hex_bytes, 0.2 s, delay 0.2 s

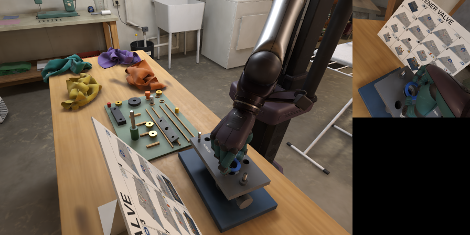R 141 396 338, 5 100 -7, -67 -2 -74, 23, tips 16 20 107, 16 73 108, 6 43 68, -10 42 60, -21 41 54. Base. Camera 492, 1 59 80, 100 -1 0

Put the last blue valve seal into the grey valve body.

80380582B80B88B806CAE800800800800800800800800800800800800800800800800800800
